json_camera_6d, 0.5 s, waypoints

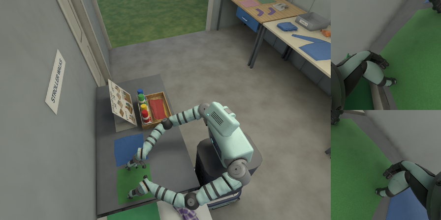R -242 438 1392, 6 63 77, -98 19 -8, 40, tips 13 13 104, 18 65 105, 3 66 105. L -205 586 1269, 7 64 77, 98 -19 7, 39, tips 13 -13 105, 18 -65 106, 4 -66 105. Base. Camera 1356, -7 -64 -77
{"right": {"position": [-0.242, 0.438, 1.392], "rotation": [0.193, 0.750, -0.632, -0.979, 0.187, -0.077], "gripper": 0.040, "thumb": [0.013, 0.013, 0.104], "index": [0.018, 0.065, 0.105], "middle": [0.003, 0.066, 0.105]}, "left": {"position": [-0.205, 0.586, 1.269], "rotation": [-0.193, -0.747, 0.636, 0.979, -0.191, 0.074], "gripper": 0.039, "thumb": [0.013, -0.013, 0.105], "index": [0.018, -0.065, 0.106], "middle": [0.004, -0.066, 0.105]}, "base": [0.000, 0.000, 0.000]}

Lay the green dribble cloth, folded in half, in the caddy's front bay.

{"right": {"position": [-0.240, 0.443, 1.401], "rotation": [0.193, 0.748, -0.635, -0.980, 0.185, -0.079], "gripper": 0.040, "thumb": [0.013, 0.014, 0.104], "index": [0.018, 0.066, 0.105], "middle": [0.003, 0.066, 0.105]}, "left": {"position": [-0.203, 0.591, 1.276], "rotation": [-0.193, -0.746, 0.637, 0.979, -0.192, 0.072], "gripper": 0.039, "thumb": [0.013, -0.013, 0.105], "index": [0.018, -0.065, 0.106], "middle": [0.004, -0.066, 0.105]}, "base": [0.000, 0.000, 0.000]}
